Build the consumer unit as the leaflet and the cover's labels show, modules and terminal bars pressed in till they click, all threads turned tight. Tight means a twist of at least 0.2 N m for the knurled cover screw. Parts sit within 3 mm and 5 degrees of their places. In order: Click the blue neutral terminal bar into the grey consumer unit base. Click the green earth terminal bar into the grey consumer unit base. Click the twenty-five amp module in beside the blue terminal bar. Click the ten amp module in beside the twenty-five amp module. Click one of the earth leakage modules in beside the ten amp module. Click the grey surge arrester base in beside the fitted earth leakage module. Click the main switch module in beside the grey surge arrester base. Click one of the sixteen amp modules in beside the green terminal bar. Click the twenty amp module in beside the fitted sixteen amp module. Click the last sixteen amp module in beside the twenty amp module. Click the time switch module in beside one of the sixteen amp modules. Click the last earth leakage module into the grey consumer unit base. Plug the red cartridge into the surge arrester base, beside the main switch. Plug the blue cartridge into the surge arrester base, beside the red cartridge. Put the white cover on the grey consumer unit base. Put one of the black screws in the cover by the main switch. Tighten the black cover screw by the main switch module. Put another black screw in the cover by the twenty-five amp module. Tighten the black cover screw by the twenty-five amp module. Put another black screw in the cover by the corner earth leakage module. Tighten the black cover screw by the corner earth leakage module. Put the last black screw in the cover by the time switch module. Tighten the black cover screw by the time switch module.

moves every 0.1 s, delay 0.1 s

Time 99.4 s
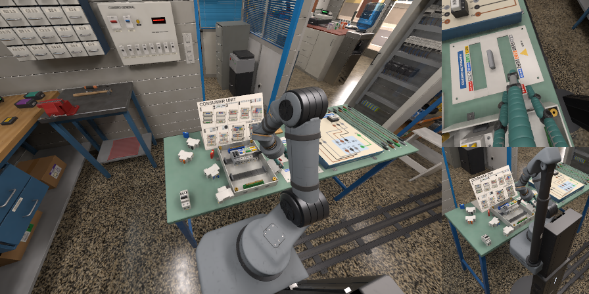C547 R584660374553583514563471428053e552549332

R494493498495500517500
R493494498495500517500
R493494499495500518500
R493495498495500518500
R493496498496500517500
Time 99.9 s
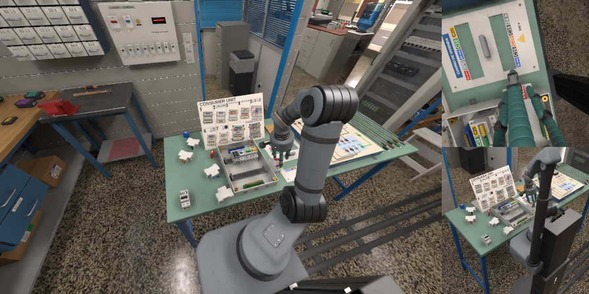C547 R581656373524597505569486429054e562545326

R494498498497499513500
R495498498498499510500
R498498499
R501496500499500502490
R503490501
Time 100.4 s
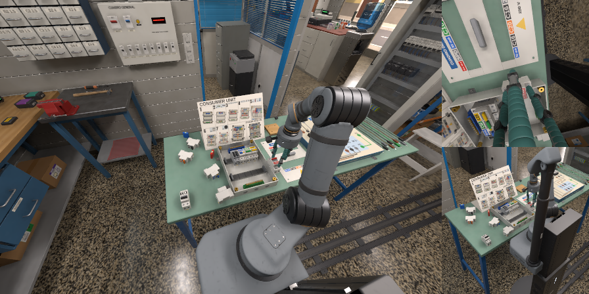C547 R579655373504600500572498430053e568546326

R505486501
R504486501
R501490500
R500494500
hold
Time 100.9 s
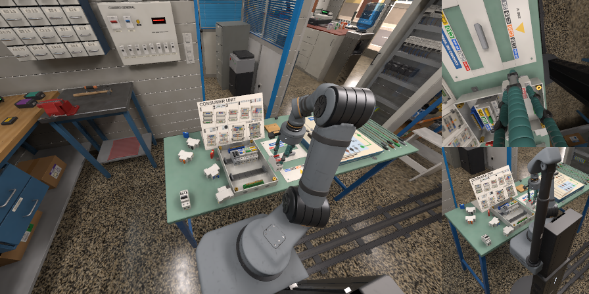C547 R580649373504600500572497430053e568545324

R500499500
hold
hold
R498497500500497500500
R495494500500493500500
R490490501499488500500
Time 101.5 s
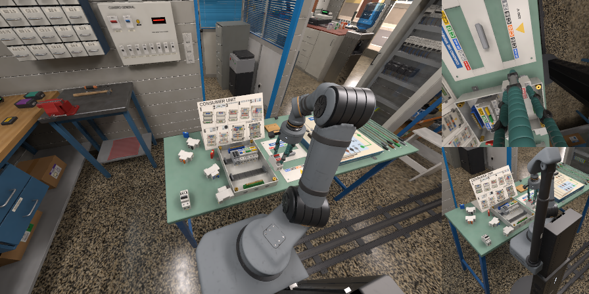C547 R580648373504600500574497433053e567544323

R486487502499483501500
R481485504499477501500
R476484504499472501500
R472486504499468501500
R471489504499467501500
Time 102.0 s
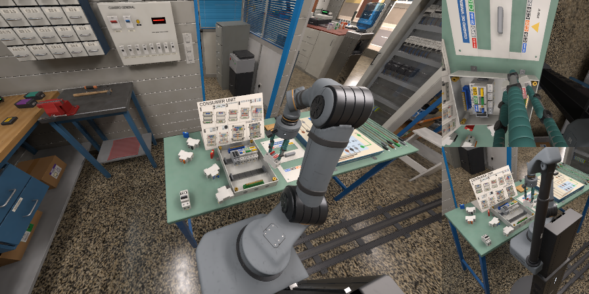C547 R570641375503600500595497467053e563543321

R470494504499467501500
R470497505499467502500
R469499505499467502500
R468500505499467501500
R468500505499467501500
